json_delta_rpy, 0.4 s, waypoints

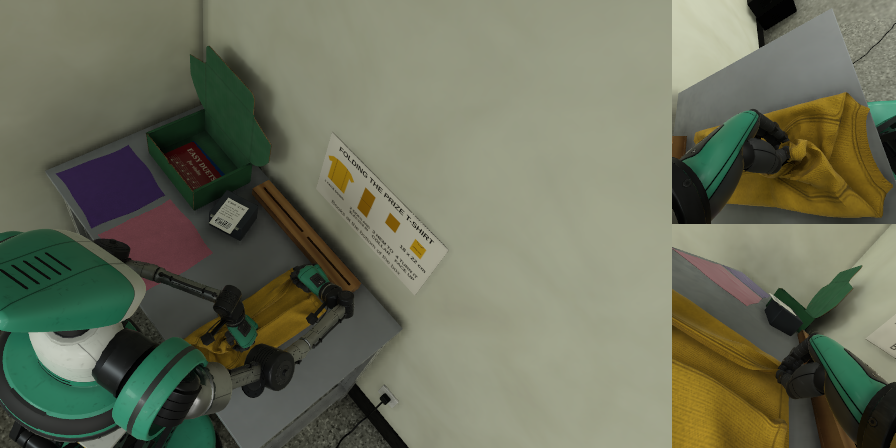R 581 -219 24, 13 43 -89, 26 85 45, 0, tips 18 48 121, 17 59 126, 4 51 123, -13 50 122, -27 52 109. L 303 -179 38, -2 35 -94, -6 94 35, 0, tips 17 -49 121, 20 -61 126, 3 -54 124, -13 -52 122, -27 -54 109. Base. Camera -165 -467 1534, 55 14 -82, 51 -84 19

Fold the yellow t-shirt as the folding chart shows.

{"right": {"position": {"x": -0.5, "y": -2.7, "z": 0.5}, "grip": 0.13, "thumb": {"thumb_x": -3.8, "thumb_y": -17.6, "thumb_z": 4.0}, "index": {"index_x": 4.3, "index_y": 1.2, "index_z": -1.2}, "middle": {"middle_x": 0.0, "middle_y": 10.0, "middle_z": 1.8}, "ring": {"ring_x": 0.0, "ring_y": 10.5, "ring_z": -0.1}, "little": {"little_x": 0.0, "little_y": 9.6, "little_z": 0.0}}, "left": {"position": {"x": -0.5, "y": -4.6, "z": 0.2}, "rotation": {"roll": -0.7, "pitch": 0.0, "yaw": -0.5}, "grip": 0.16, "thumb": {"thumb_x": -3.2, "thumb_y": 21.0, "thumb_z": 3.8}, "index": {"index_x": 1.0, "index_y": 0.0, "index_z": -1.6}, "middle": {"middle_x": 0.8, "middle_y": -8.4, "middle_z": 1.2}, "ring": {"ring_x": 0.0, "ring_y": -10.2, "ring_z": -0.1}, "little": {"little_x": -0.5, "little_y": -9.6, "little_z": 0.0}}, "base": {"forward": -0.1, "left": 0.1, "turn_left": 0.0}}
